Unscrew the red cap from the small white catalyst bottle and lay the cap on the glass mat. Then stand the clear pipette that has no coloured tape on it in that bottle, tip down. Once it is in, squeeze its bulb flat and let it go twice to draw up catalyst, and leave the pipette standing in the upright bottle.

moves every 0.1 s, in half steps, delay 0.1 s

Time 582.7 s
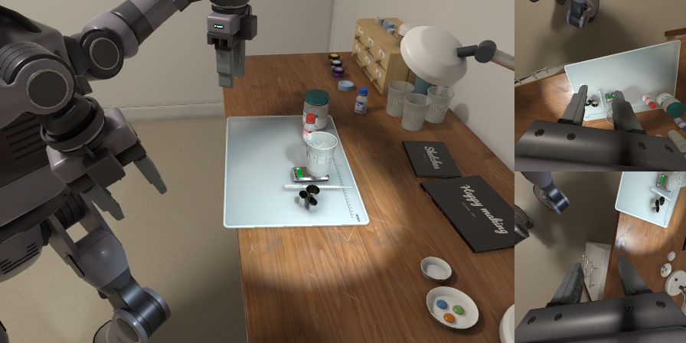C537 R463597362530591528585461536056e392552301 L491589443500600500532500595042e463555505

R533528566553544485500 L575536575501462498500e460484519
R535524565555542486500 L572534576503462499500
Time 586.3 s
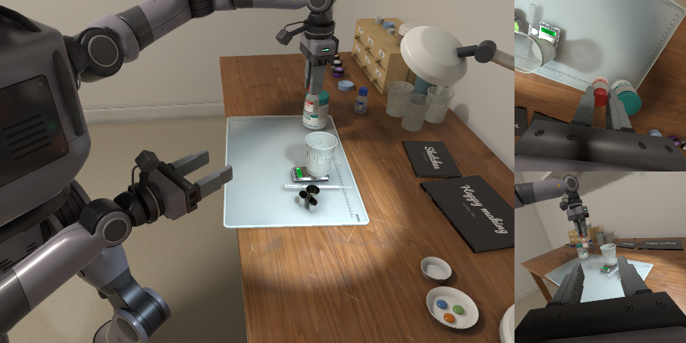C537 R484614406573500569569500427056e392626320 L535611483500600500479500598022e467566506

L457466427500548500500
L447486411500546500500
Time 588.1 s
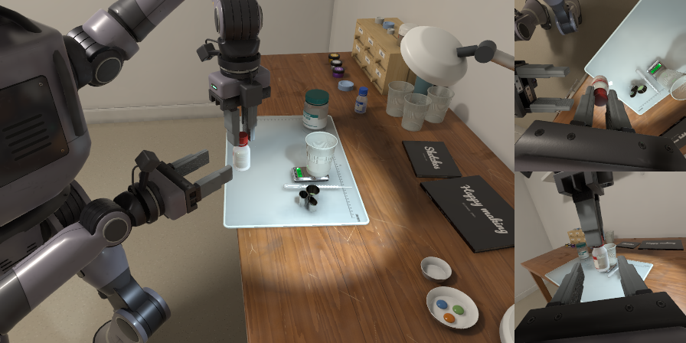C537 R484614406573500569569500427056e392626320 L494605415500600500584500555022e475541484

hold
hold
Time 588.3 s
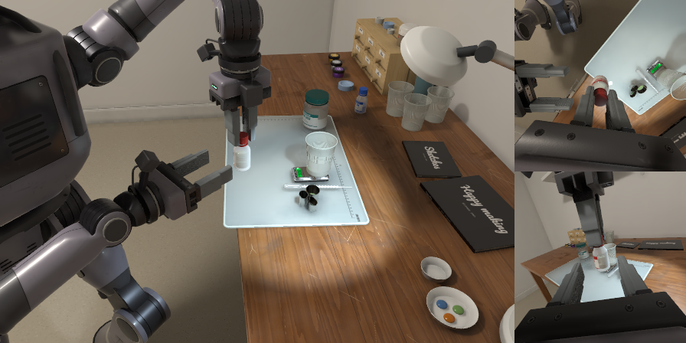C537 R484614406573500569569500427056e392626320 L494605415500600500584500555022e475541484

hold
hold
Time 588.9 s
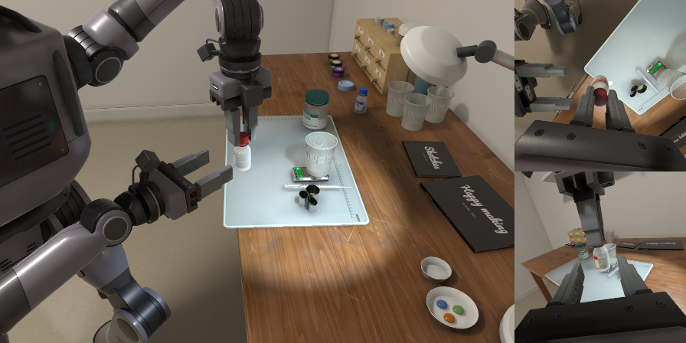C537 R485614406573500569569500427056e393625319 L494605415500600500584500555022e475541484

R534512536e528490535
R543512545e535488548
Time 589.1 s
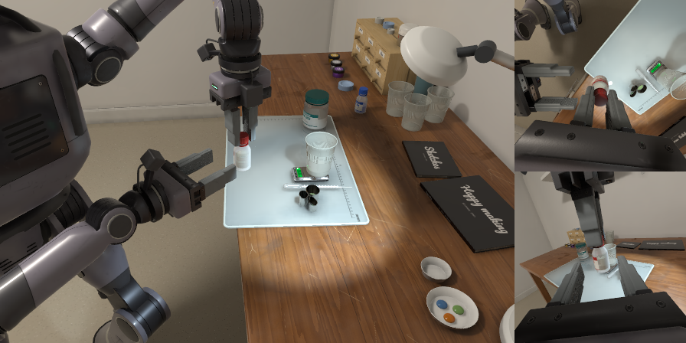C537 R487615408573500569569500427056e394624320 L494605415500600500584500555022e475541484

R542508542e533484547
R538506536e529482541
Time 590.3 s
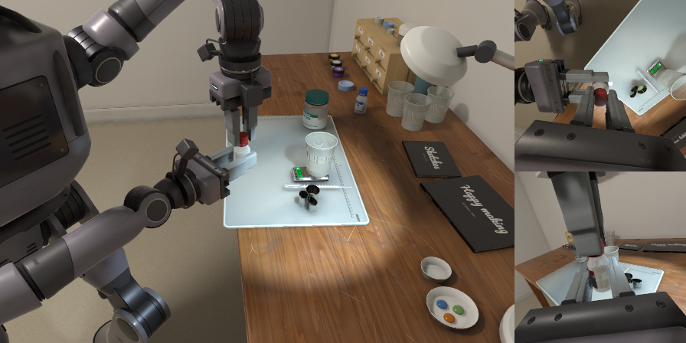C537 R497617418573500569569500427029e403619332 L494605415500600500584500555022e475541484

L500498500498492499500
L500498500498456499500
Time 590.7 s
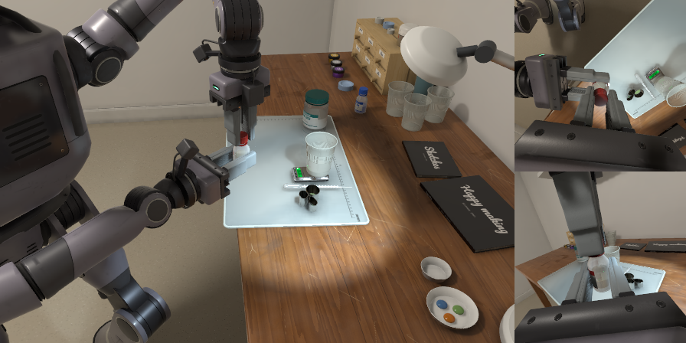C537 R497617418572500570570500428029e404618331 L494605415499600500573500569022e475540484

L503500499499382497500
L502498501501384498500
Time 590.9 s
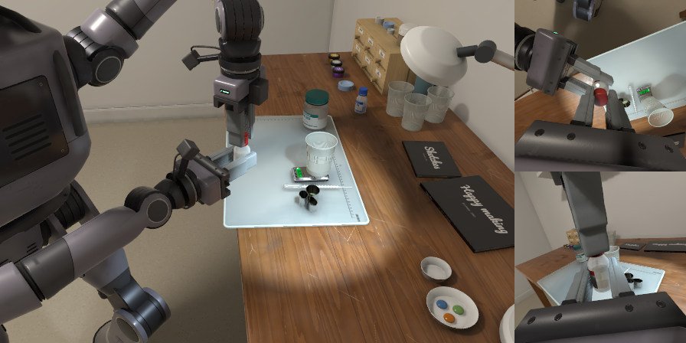C537 R497617418572500569569500428029e404618331 L494605415500600500539500592022e473537482

L502498501500386500500
R498498499 L502500501501388498500
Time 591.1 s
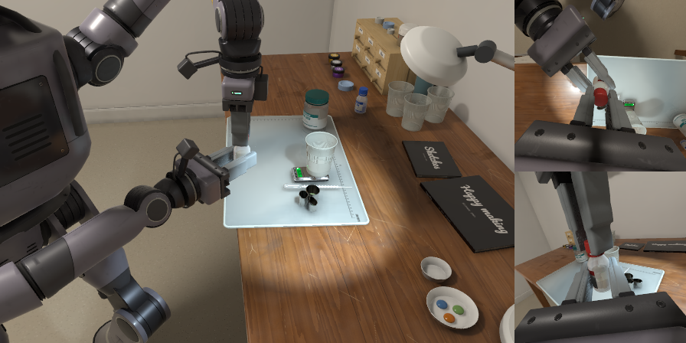C537 R497617418573500569569500427029e404619332 L494605415499600501499499600022e471534481

L502500501501386498500e485478489
L500500500501386498500e495492497
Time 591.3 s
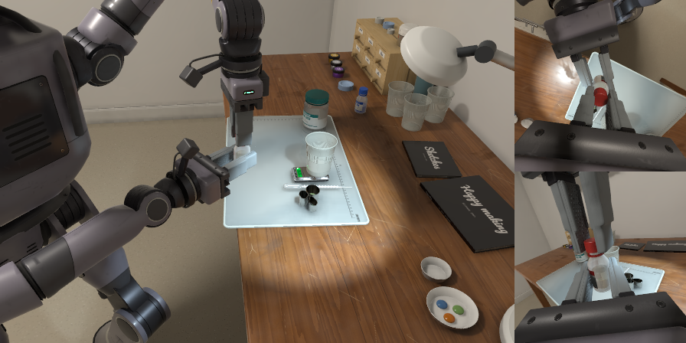C537 R497617418573501569569500427029e404619332 L494605415499600500460499592022e469531480

L502500501499388497500e496494498
L502500501501388498500e499498502
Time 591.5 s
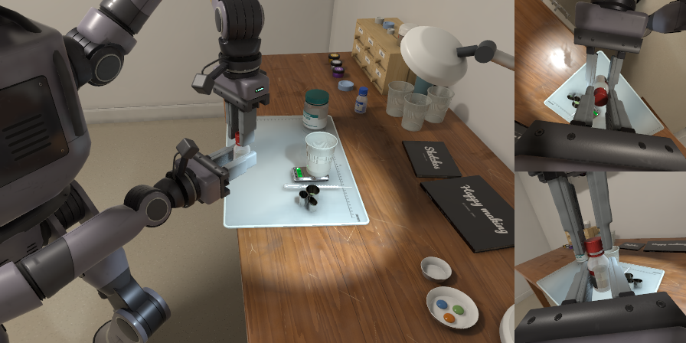C537 R497617418573500569569500427029e404619332 L494605415499600500427500569022e469530479

L502500501501388498500e502502501
L502502501501388498500e498500499
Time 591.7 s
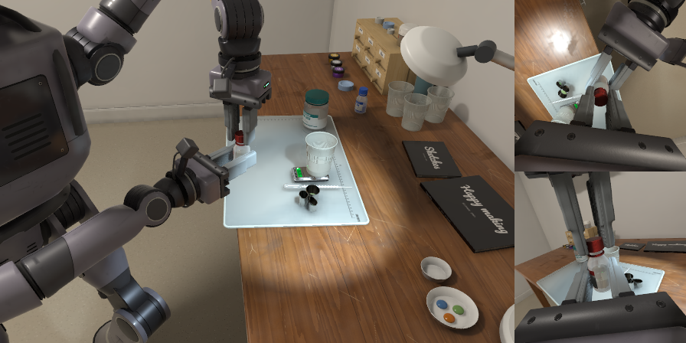C537 R497616418573500569569500427029e404619332 L494605415500600500406500535022e469530479

L502502501501388498500e498498499
L500502500500388500500e501502503
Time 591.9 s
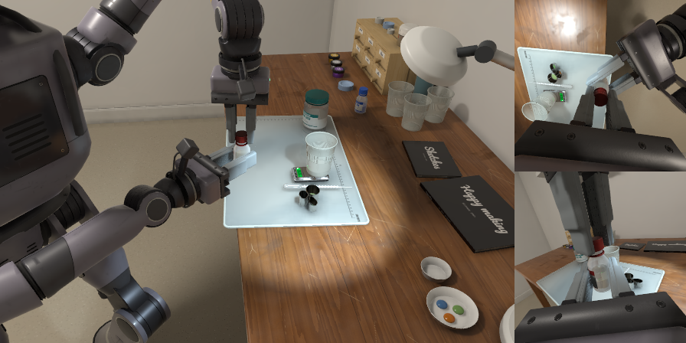C537 R497617418573500569569500427029e404619332 L494605415500600500400500496022e469530479

L500502500500386500500e498498499
L499502502501388498500e498498499
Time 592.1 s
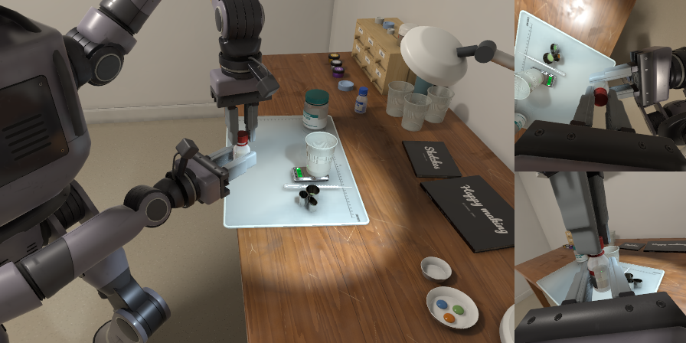C537 R497617418573500569569500427029e404619332 L494605415499600500410499457022e469530479

L499502502501388498500e501502503
L499502502500388500500e501502503
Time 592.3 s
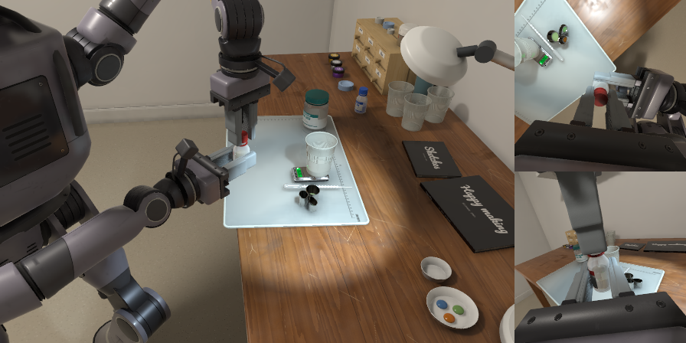C537 R497617418573500569569500427029e403619332 L494604415500600500434500425022e468529479

L499504502500388500500e502502501
L500502500500388500500e501500498
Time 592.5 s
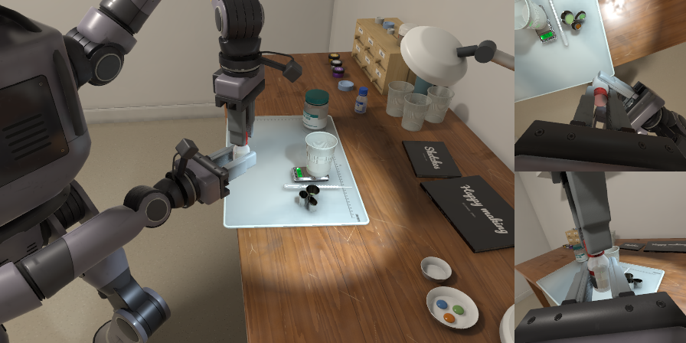C537 R497617418573500569569500427029e403619332 L494605415500600500468500405022e468530479

L500502500500388500500e501500498
L499504502500388500500e501500498
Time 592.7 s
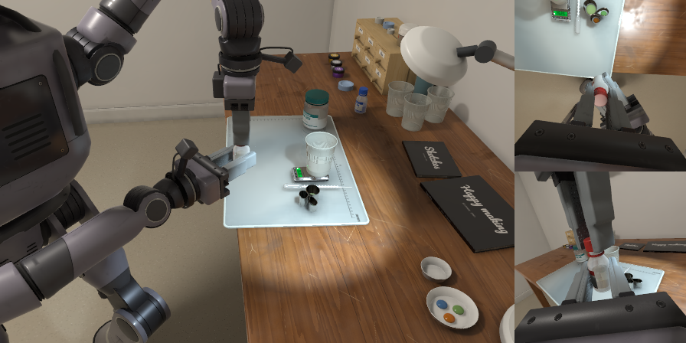C537 R497617418573500569569500427029e403619332 L494604415500600500508500400022e468530479

L499504502500388500500e500500500
L497504501500386500500e501500498
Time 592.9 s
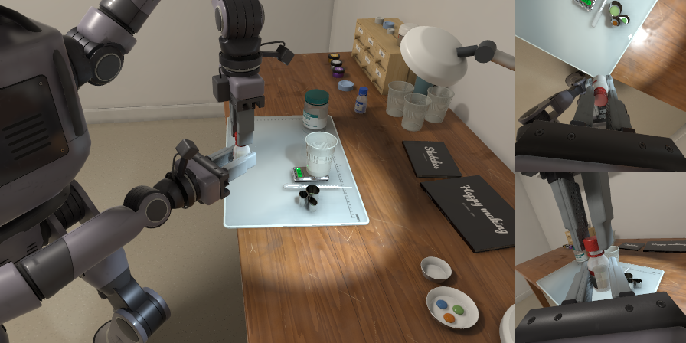C537 R497617418573500569569500427029e403619332 L494604415500600500546500411022e468529479

L498504499502386501500e501500498
L498502499500388500500
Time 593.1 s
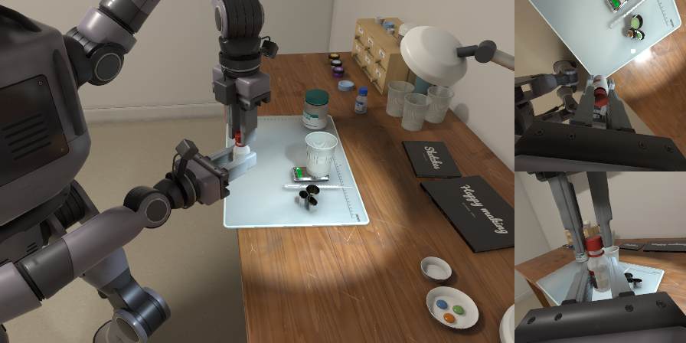C537 R497617418573500569569500427029e403619332 L494604415500600500577500437022e468529479

L500502500500396500500
L499492502500432500500e484480488
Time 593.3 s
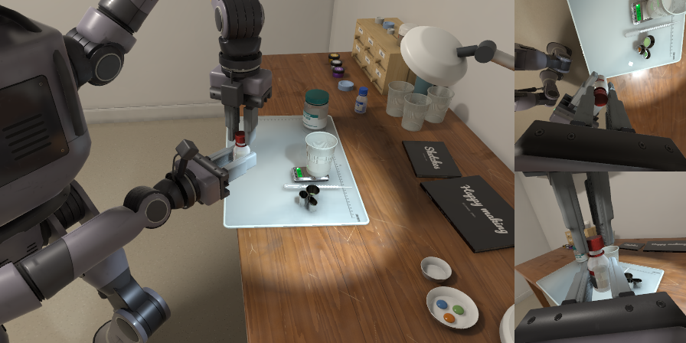C537 R497617418573500569569500427029e403619332 L494604415500600500596500472022e467528478

L500484500
L500486500
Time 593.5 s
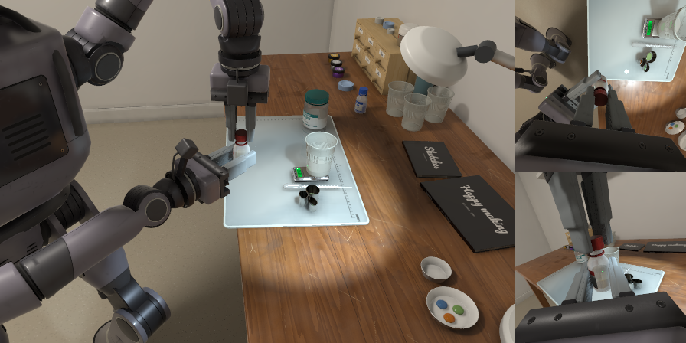C537 R497616418573500569569500427029e403619332 L494603415500600500600500491022e465526477

hold
hold
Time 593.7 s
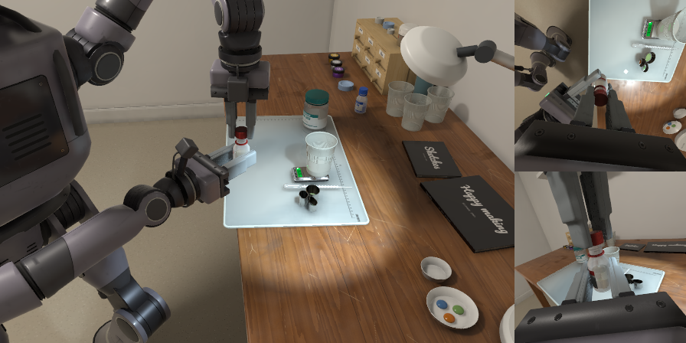C537 R497616418573500569569500427029e403619332 L494602415500600500600500492022e465525477

hold
hold
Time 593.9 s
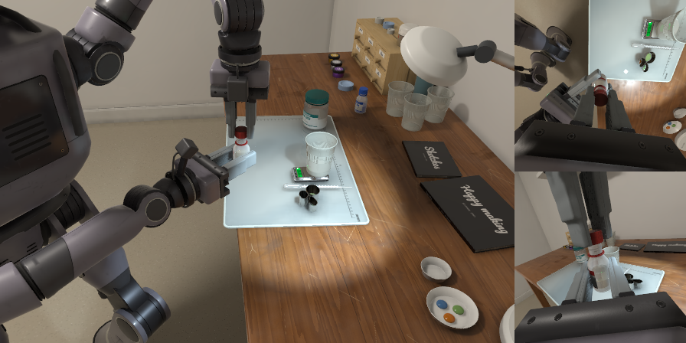C537 R497616418573500569569500427029e403619332 L494602415500600500600500491022e465525477

hold
L503486521500510500500
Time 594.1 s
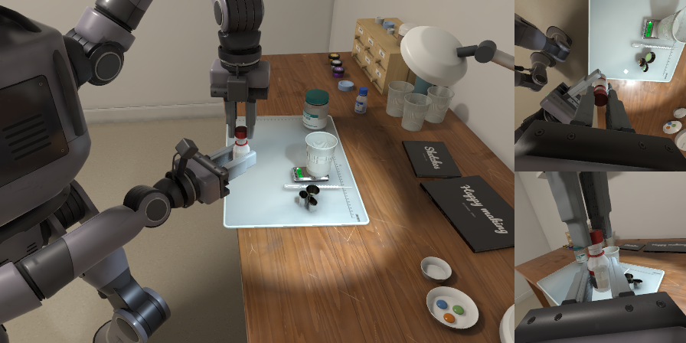C537 R497616418573500569569500427029e403619332 L494602415500600500600500491022e465525477

L506476547500522500500
L509482579500530500500
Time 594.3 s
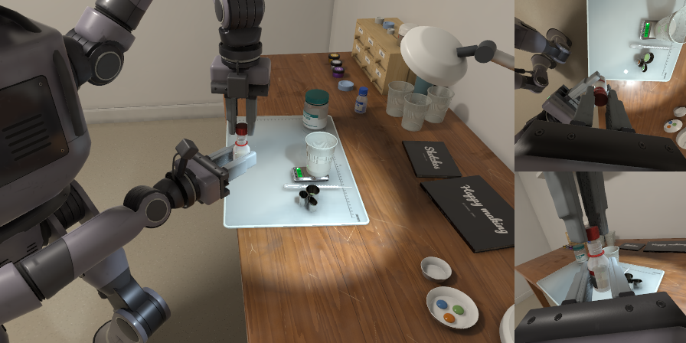C537 R497616418573500569569500427029e403619332 L494600418500600500599500487022e464526479

L509500597502534501500
L509526593502536501500
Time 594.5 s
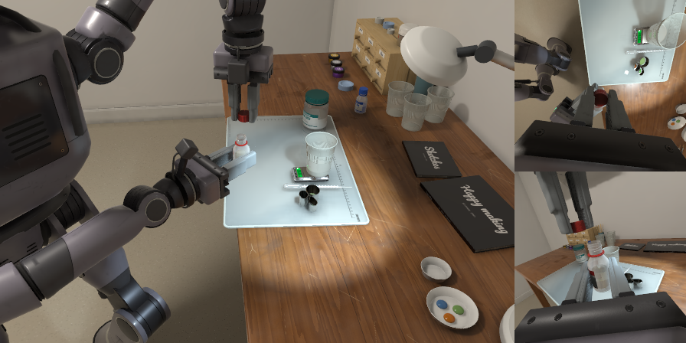C537 R497616418573500569569500427029e403619332 L495599427500600499597500476022e462529487

L506550576502538501500
L504580548503540499500e508564544
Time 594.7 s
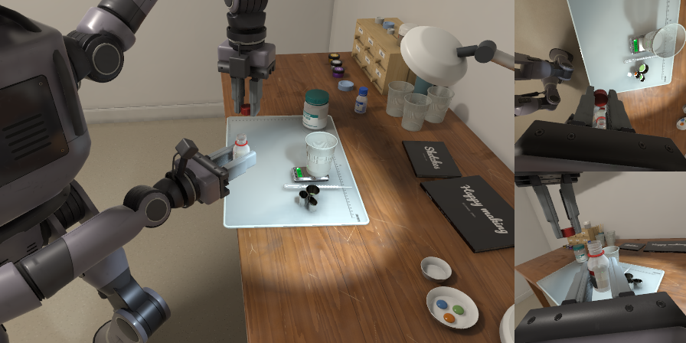C537 R497616418573500569569500427029e403619332 L496602436500600499593500463022e460536496

L500600522503538499500
L499612506500536500500
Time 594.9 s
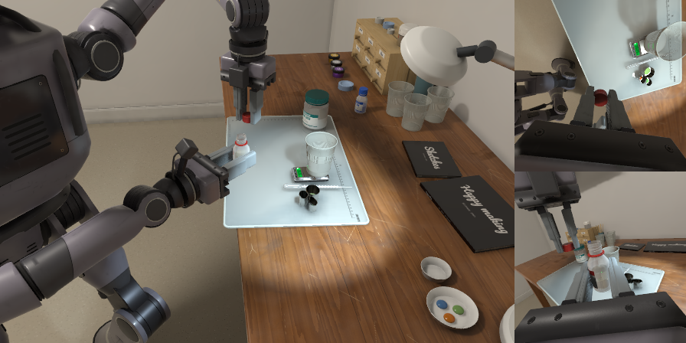C537 R497616418573500569569500427029e403619332 L497611440500600500587500450022e460543501

L499614502500536500500
L497612501500534500500
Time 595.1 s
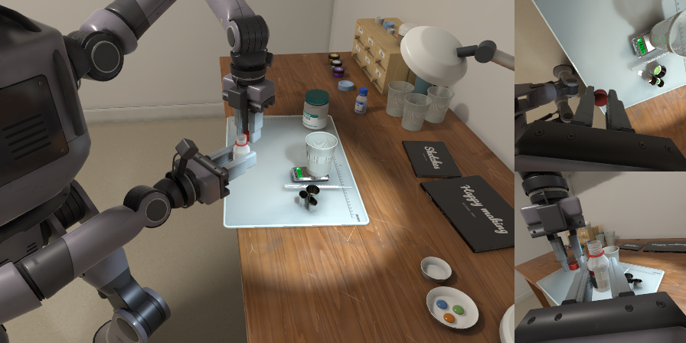C537 R497616418573500569569500427029e403619332 L497623440500600500580500440022e464548502

L497606501500532500500
L498588499498526499500
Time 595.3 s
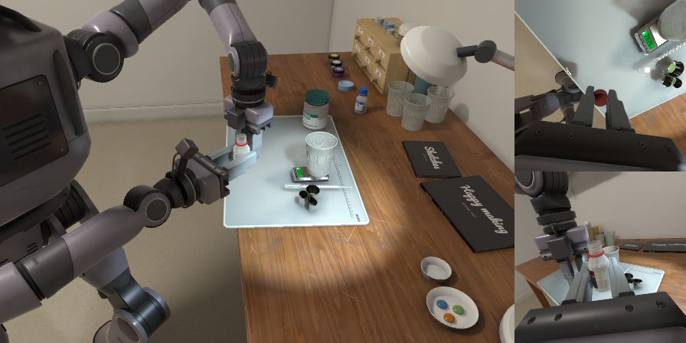C537 R497616418573500569569500427029e403619332 L497634440499600500572501430022e467554502

L500568500498518499500
L500550500500510500500
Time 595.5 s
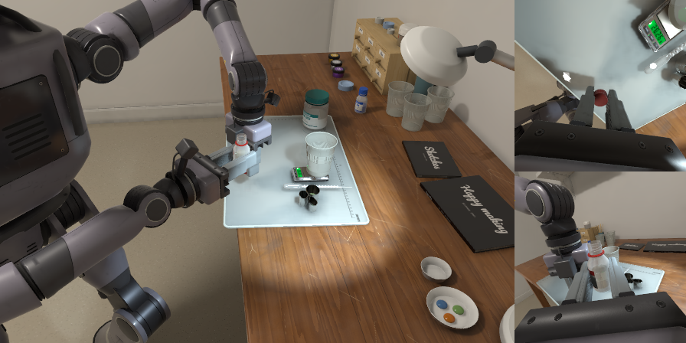C537 R497616418573500569569500427029e403619332 L497643440500600500565500424022e470559501

L500538500
L500522500
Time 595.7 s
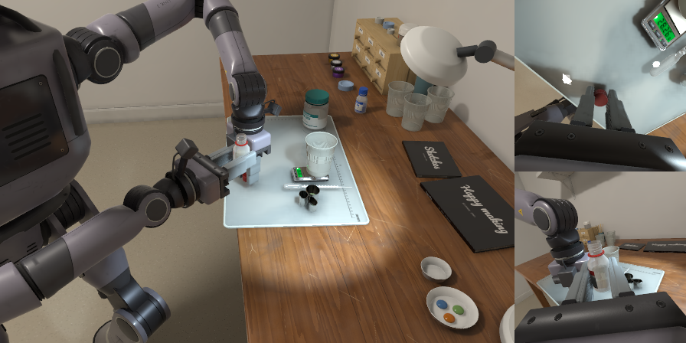C537 R497616418573500569569500427029e403619332 L497648440499600500563500422022e472564502

hold
hold
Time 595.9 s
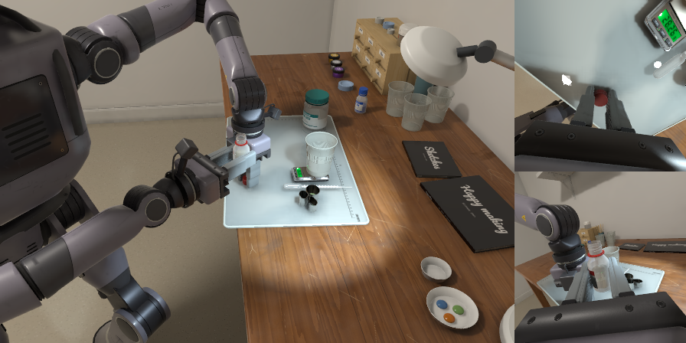C537 R497616418573500569569500427029e403619332 L497649440500600500563500422022e472567502

hold
L500504500500500500514
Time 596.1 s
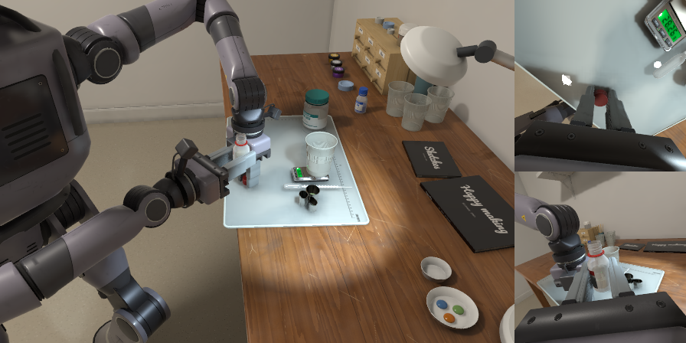C537 R497616418573500569569500427029e403619332 L497649440500600500563500422022e472566502

hold
hold
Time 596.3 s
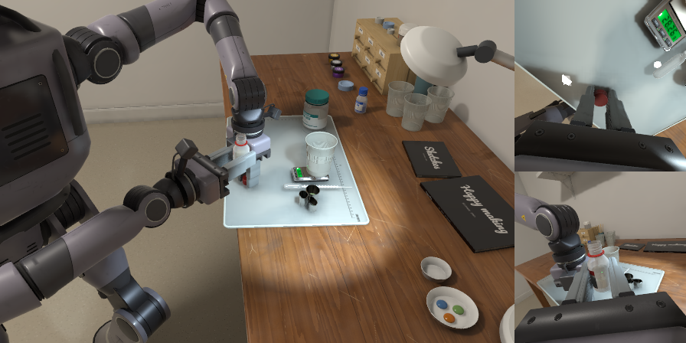C537 R497616418573500569569500427029e403619332 L497649440500600500563500422022e472566502

hold
hold
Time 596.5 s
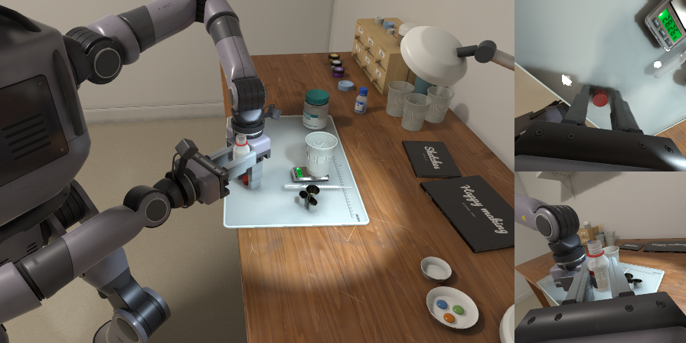C537 R497616418573500569569500427029e403619332 L497650440500600500563500422036e472567502

hold
L500484500500502500500
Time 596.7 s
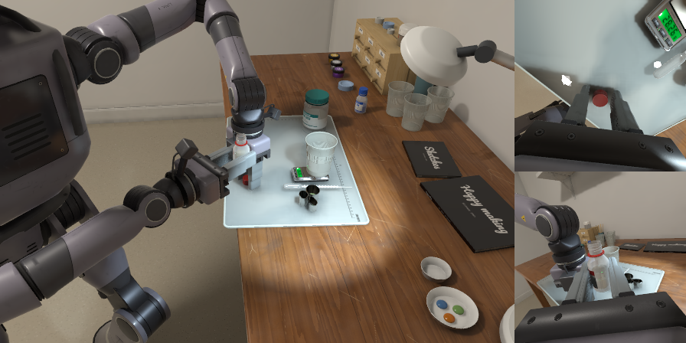C537 R497616418573500569569500427029e403619332 L497650440500600500563500422036e472567502

L500452500500506500500
L502416501500520500500
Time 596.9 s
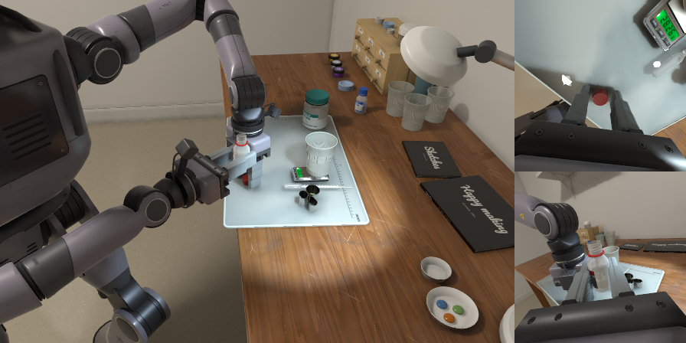C537 R497616418573500569569500427029e403619332 L497648440500600500562500422036e472565502

L502396501500538500500
L503388499500550500500
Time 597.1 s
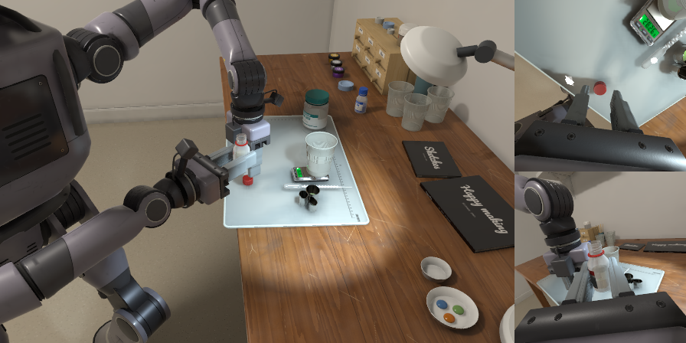C537 R497616418573500569569500427029e403619332 L497638441500600500555500416036e470559501

L501386498500556500500
L501386498500558500500
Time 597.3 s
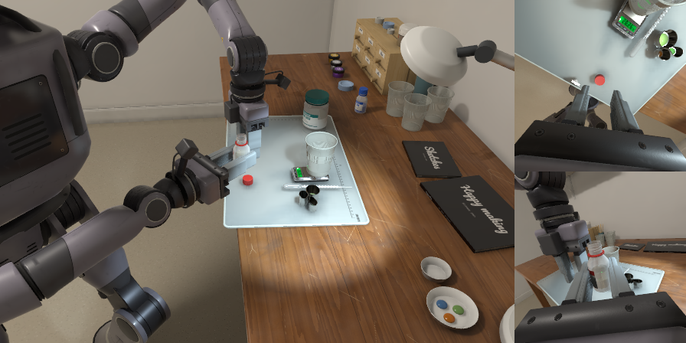C537 R497616418573500569569500427029e403619332 L497626440501600500538500407036e466553502

L500388496501558503500
L500398478501560503500
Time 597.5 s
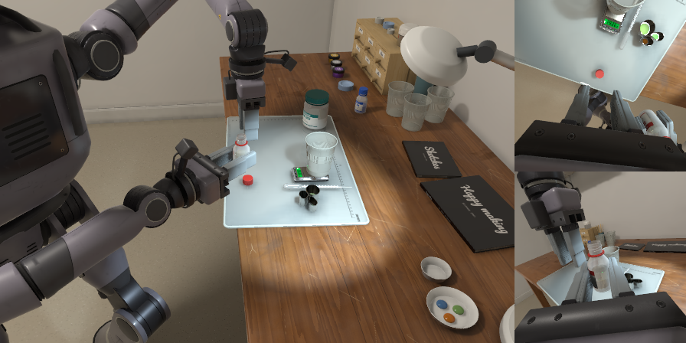C537 R497616418573500569569500427029e403619332 L497614440501600500518500402036e463549503

L496418452500564500500
L493446426500564500500
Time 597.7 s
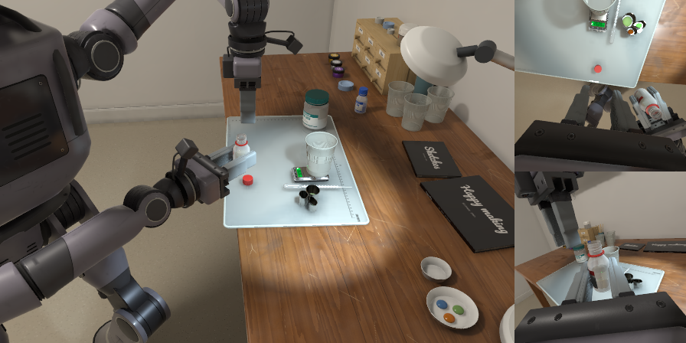C537 R497616418573500569569500427029e403619332 L497604437500600500496500400036e463548502

L492472405500560500500
L490496404499550502500
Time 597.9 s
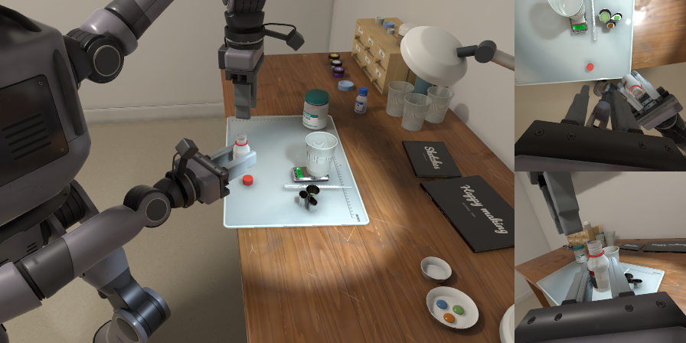C537 R497616418573500569569500427029e403619332 L495599429500600500473500404036e466543497

L491512421499538502500
L494514451498524499500
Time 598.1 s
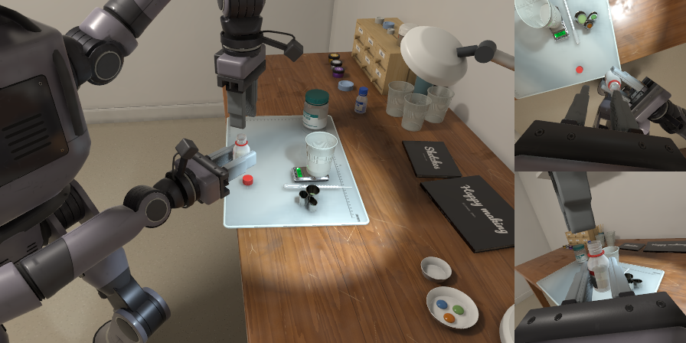C537 R497616418573500569569500427029e403619332 L494599419500600501457501410036e469537488

L500508478498510499500
hold
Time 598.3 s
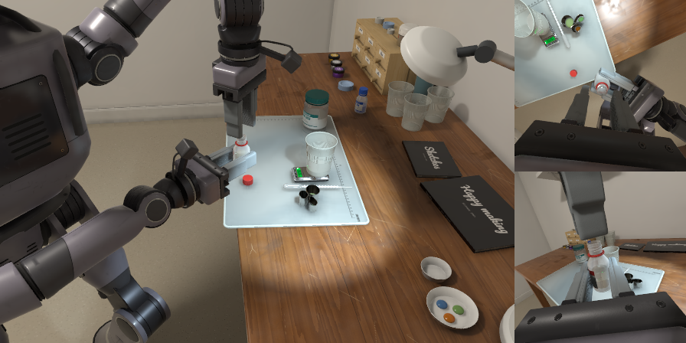C537 R497616418573500569569500427029e403619332 L494600415500600501450501413036e471535483

hold
L500502500
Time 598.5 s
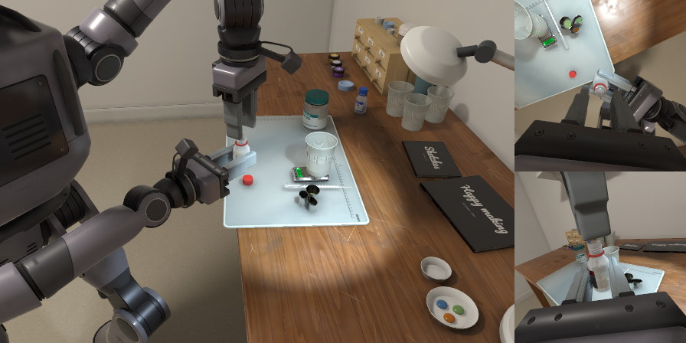C537 R497616418573500569569500427029e403619332 L494600415500600500450500413036e472535482

hold
L500502500
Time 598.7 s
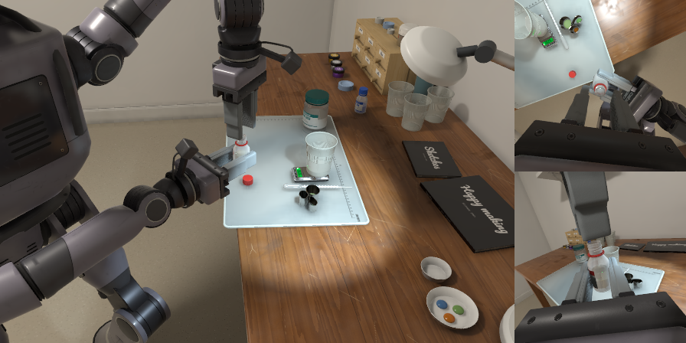C537 R497616418573500569569500427029e403619332 L494600415500600500450500413036e472535482

L500510500
L499520502
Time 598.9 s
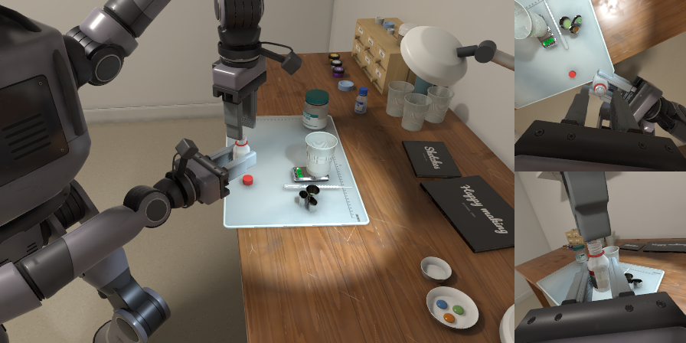C537 R497616418573500569569500427029e403619332 L494600415500600500450500413036e472535482

L499524502
L500522500
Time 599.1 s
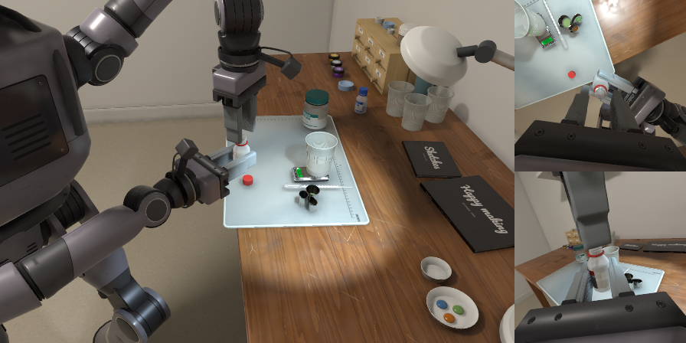C537 R497616418573500569569500427029e403619332 L494603415500600500450500413036e472535482

L500514500
L500506500
